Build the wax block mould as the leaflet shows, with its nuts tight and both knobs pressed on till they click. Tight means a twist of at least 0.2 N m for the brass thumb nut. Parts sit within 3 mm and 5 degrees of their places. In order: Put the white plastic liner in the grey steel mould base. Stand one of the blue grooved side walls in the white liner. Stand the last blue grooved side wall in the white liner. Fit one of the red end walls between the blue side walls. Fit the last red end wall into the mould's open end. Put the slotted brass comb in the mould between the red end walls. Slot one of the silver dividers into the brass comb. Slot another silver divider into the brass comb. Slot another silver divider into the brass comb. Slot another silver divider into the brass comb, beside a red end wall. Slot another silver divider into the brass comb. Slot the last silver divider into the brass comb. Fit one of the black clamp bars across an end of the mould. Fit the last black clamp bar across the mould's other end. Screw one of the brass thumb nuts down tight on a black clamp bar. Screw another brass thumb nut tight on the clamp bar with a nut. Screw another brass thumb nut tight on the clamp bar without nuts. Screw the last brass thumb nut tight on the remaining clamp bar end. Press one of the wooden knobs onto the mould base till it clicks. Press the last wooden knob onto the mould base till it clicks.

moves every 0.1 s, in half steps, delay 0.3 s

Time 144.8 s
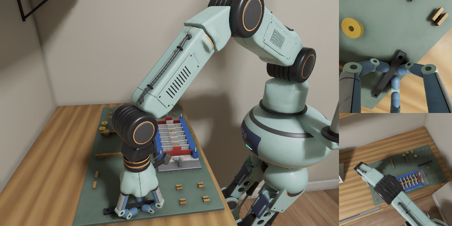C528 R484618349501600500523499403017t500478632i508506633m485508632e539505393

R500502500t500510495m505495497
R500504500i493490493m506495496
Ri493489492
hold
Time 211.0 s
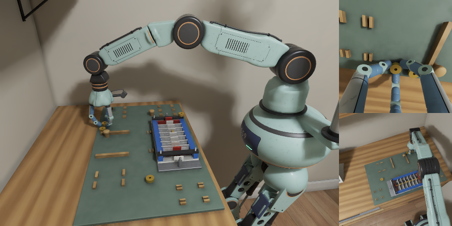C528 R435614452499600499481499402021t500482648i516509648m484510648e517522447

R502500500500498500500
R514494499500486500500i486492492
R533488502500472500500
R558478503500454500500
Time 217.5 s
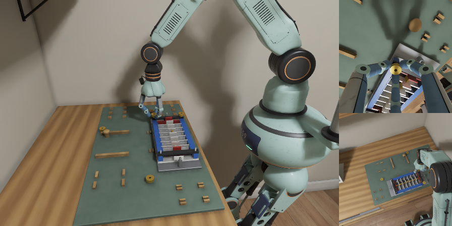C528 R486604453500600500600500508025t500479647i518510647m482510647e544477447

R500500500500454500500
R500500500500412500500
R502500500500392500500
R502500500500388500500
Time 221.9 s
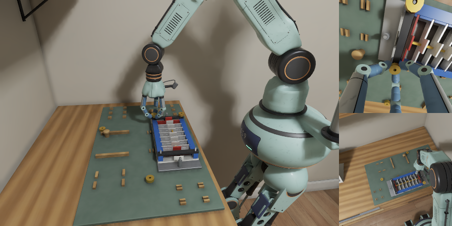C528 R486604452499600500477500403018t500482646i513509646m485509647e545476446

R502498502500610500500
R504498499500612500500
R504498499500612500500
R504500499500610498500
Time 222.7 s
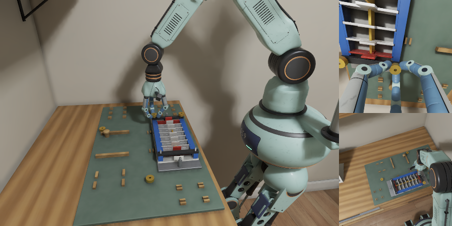C528 R486604453500600501406499534018t500483646i513510646m486510646e545477446

R504498497500612500500
R504498497500610500500
R502498498500610500500
R502498498500610500500
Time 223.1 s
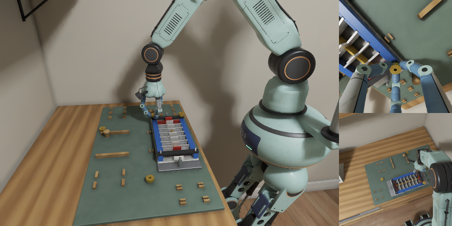C528 R486604453499600501473499596018t500483646i514510646m486509646e545477446

R502498498500610500500
R502498498500612500500
R502498498500610500500t500507497i490494495m509491495
R502498498500612500500t500503499i496498498m503497498
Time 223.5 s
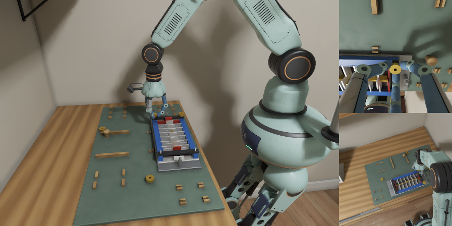C528 R486604453500600500553500585018t500482646i514510646m486509646e545477446

R500498498500604500500t500499500i501501500m499501500
R500498498500562500500t500498500i503502500m497502500
R500500500500522500500t500496500i503503500m496502500
R500500500
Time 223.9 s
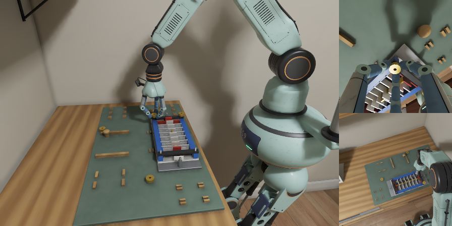C528 R487604453499600500596500527019t500481647i515509647m486509647e545477446

Rt500499500i502501500m497501500
R500500500500492500500i502500500
R500500500500452500500m498500500
R500500500500410500500
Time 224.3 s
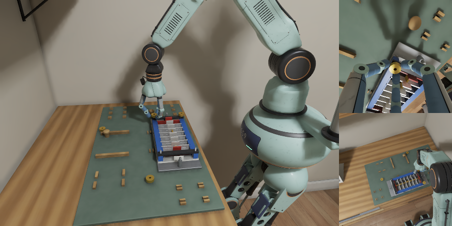C528 R487604452499600500600501509027t500477647i518512647m482512647e545476446

R500500500500394500500t500499500
R500500500500390500500
R500500500500390500500
R500500500500390500500
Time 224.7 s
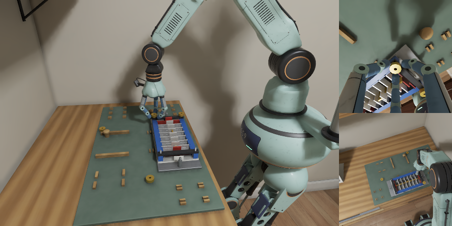C528 R487604452500600500586500552029t500478647i519512647m480512647e545476446

R500500500500390500500
R500500500500390500500
R500500500500390498500
R500500500500388498500
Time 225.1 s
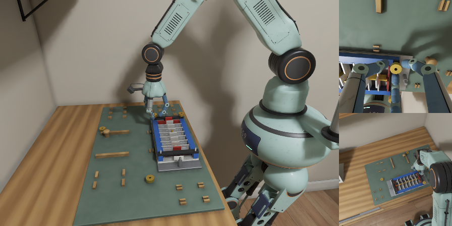C528 R487604452500600501519499598030t500477647i520512647m480512647e545476446

R500500500498390500500
R500500500498390500500
R500500500500388500500
R498500500500390500500
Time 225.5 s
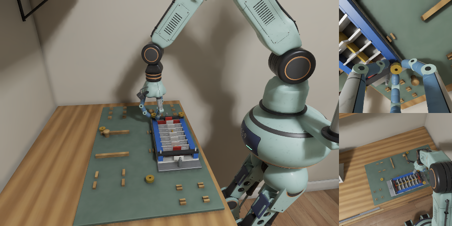C528 R487604452500600501439499579030t500477647i520512647m480512647e545477446

R498500500500390500500
R500500500500388500500
R500500500500388500500
R500500500500388500500
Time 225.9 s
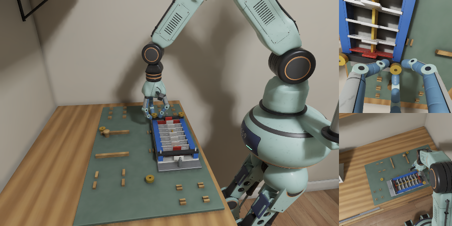C528 R486604453499600501400499508030t500477647i520512647m480512647e545476446

R500500500500390500500
R500500500500390500500
R500500500500388500500
R500500500500390500500
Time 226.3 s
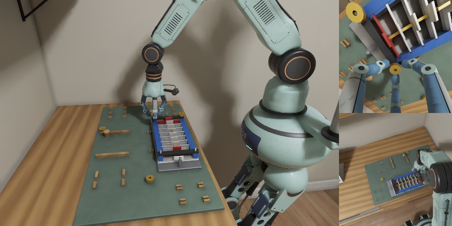C528 R486604453499600500428500431030t500477647i520512647m480512647e545476446

R500500500500390500500
R500500500500388500500
R500500500500390500500
R500500500500390500500t500506500i496497500m504497500
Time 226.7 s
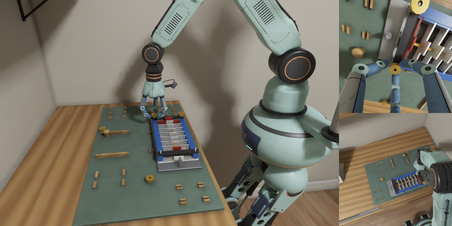C528 R486604452499600500514500401030t500477647i520512647m480512647e545476446

R500500500500390500500
R500500500500396500500t500506500i495497500m504497500
R500500500500436500500t500501500i495497500m505497500
Ri500499499m505498500
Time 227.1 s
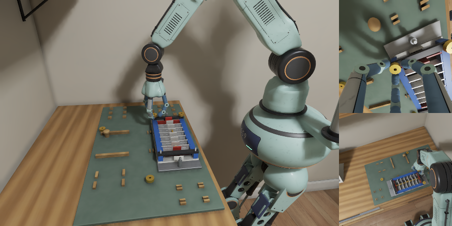C528 R486604452500600500584500445023t500481647i517510647m483510647e545477446

Rt500505498i496496497m504498498
R500500498500500500500t500510496i490493495m509496495
R500500500500506500500t500511495i489493494m509495494
R500500500500546500500t500510496i489493495
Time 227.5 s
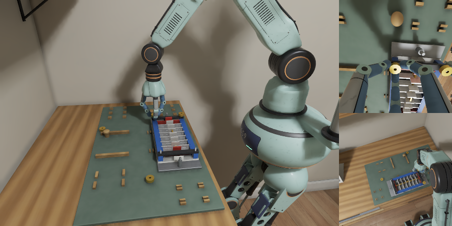C528 R486604453500600500596500471021t500481648i516510647m485508648e545477446

R500500500500590500500
R500500500500608500500m508493495
R500498500500610500500t500511495i487493493m509492494
R500498500500610500500t500512495i486492493m511491494
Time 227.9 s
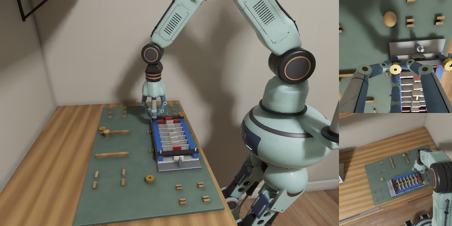C528 R486604452500600500586500448019t500482647i516509647m486509646e545477446

R500500500500612500500t500512494i485492492m512491493
R500500500500612500500
R500498500500612500500i486491492m511491493
R500498500500610500500
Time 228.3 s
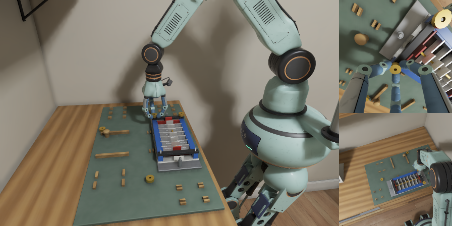C528 R486604453499600500520500402018t500483647i515509647m486509646e545477446

R500498500500610500500
R500498500500610500500
R502498500500612500500
R502498500500612500500
